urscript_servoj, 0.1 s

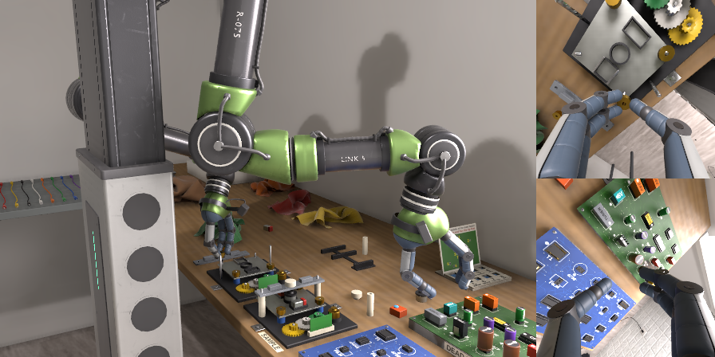R joints 31 -19 112 2 -109 2, 329 -364 948, 35 -20 -91, 76 -51 41, 37, tips 0 -28 145, 12 27 146, -12 26 146. L joints 2 -38 107 19 -99 31, 148 193 864, 8 4 -100, -81 -59 -9, 9, tips 0 14 145, 12 -13 146, -12 -11 147. Torso joints 826. Base. Camera -331 -967 1330, 46 86 -22, 88 -47 -2
servoj([0.5390, -0.3256, 1.9497, 0.0355, -1.8999, 0.0404]) # right
rq_move(180) # right
set_thumb([0.000, -0.028, 0.145]) # right
set_index([0.012, 0.027, 0.146]) # right
set_middle([-0.012, 0.026, 0.146]) # right
servoj([0.0391, -0.6590, 1.8723, 0.3344, -1.7257, 0.5492]) # left
rq_move(237) # left
set_thumb([0.000, 0.014, 0.145]) # left
set_index([0.012, -0.013, 0.146]) # left
set_middle([-0.012, -0.011, 0.147]) # left
set_torso([0.826])
set_base([0.000, 0.000, 0.0000])

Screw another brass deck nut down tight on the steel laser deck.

rq_move(181) # right
set_index([0.012, 0.027, 0.147]) # right
set_middle([-0.012, 0.027, 0.146]) # right
servoj([0.0299, -0.6559, 1.8651, 0.3362, -1.7186, 0.5573]) # left
rq_move(255) # left
set_thumb([0.000, 0.006, 0.142]) # left
set_index([0.012, -0.009, 0.145]) # left
set_middle([-0.012, -0.004, 0.145]) # left
set_base([0.000, 0.000, -0.0001])
